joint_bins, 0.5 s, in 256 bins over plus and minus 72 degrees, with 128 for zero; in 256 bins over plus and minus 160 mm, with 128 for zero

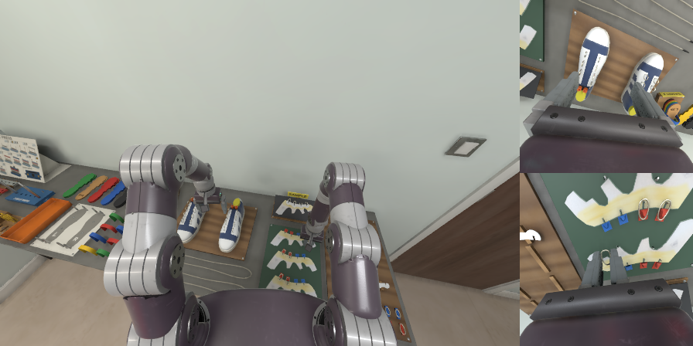R joints 5 63 -4 118 -17 3 24, 402 -224 56, -1 -1 -100, 22 98 -1, 18. L joints 4 25 17 100 0 38 -4, 455 214 250, 0 0 -100, 0 100 0, 94. Torso joints 813. Base. Camera 26 1 886, 72 2 -69, 2 -100 0

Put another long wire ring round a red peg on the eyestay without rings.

113 141 123 102 138 146 135 42 128 128 128 128 128 128 128 255 128 128 128 128
